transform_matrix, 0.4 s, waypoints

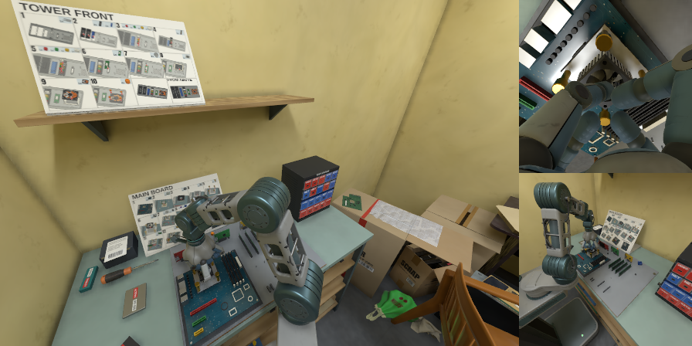R 482 100 92, 0 -1 -100, 0 -100 1, 1, tips 0 1 157, 20 0 125, 0 20 124, -21 0 124. Base. Camera 18 117 738, 76 -44 -48, -50 -87 0
matrix: 1.000 0.003 -0.001 0.482 0.003 -1.000 -0.005 0.100 -0.001 0.005 -1.000 0.092; gripper: 0.001; thumb: 0.000 0.001 0.157; index: 0.020 0.000 0.125; middle: 0.000 0.020 0.124; ring: -0.021 0.000 0.124
base: 0.000 0.000 0.000

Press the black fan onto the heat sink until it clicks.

matrix: 1.000 0.005 -0.002 0.489 0.005 -1.000 -0.004 0.096 -0.002 0.004 -1.000 0.111; gripper: 0.010; thumb: 0.000 -0.006 0.161; index: 0.021 0.000 0.126; middle: 0.000 0.021 0.124; ring: -0.021 0.000 0.125
base: 0.000 0.000 0.001
